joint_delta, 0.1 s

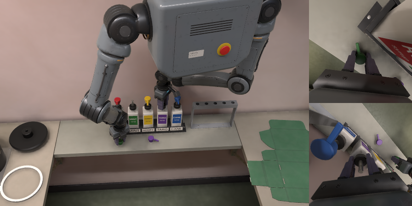R joints -3 3 -49 86 1 -81 7, 271 22 190, -1 0 -100, -66 75 0, 36. L joints -9 25 -38 65 -11 -38 -112, 234 270 20, 10 3 -99, 31 -95 0, 30. Torso joints 764. Base. Camera -826 390 1336, 69 -20 -70, -27 -96 1

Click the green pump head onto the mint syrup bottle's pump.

R486482497496637504646464 L500500500500500500500470 B500500500
